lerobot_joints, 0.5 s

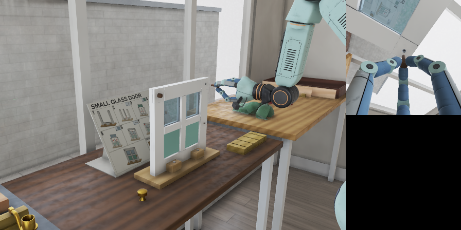R joints 5 31 134 -20 -82 4, 566 31 305, 97 25 -1, 1 0 100, 8, tips 0 -12 146, 11 6 146, -10 6 146. Torso joints 286. Base. Camera -266 849 525, 78 -56 -28, -58 -81 1
{"j1.pos": 5.2, "j2.pos": 30.7, "j3.pos": 134.0, "j4.pos": -19.8, "j5.pos": -82.1, "j6.pos": 3.6, "grip.pos": 6, "thumb_x.pos": 0.0, "thumb_y.pos": -11.6, "thumb_z.pos": 146.0, "index_x.pos": 11.4, "index_y.pos": 6.2, "index_z.pos": 146.0, "middle_x.pos": -10.1, "middle_y.pos": 5.7, "middle_z.pos": 146.2, "t1.pos": 286.0, "forward.pos": 0.0, "left.pos": 0.0, "turn_left.pos": 0.0}

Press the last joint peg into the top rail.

{"j1.pos": 4.6, "j2.pos": 31.7, "j3.pos": 131.3, "j4.pos": -19.8, "j5.pos": -80.8, "j6.pos": 4.0, "grip.pos": 0, "thumb_x.pos": 0.0, "thumb_y.pos": 2.5, "thumb_z.pos": 138.7, "index_x.pos": -5.8, "index_y.pos": -4.5, "index_z.pos": 134.2, "middle_x.pos": 8.2, "middle_y.pos": -4.7, "middle_z.pos": 134.0, "t1.pos": 286.0, "forward.pos": 0.0, "left.pos": 0.0, "turn_left.pos": 0.0}
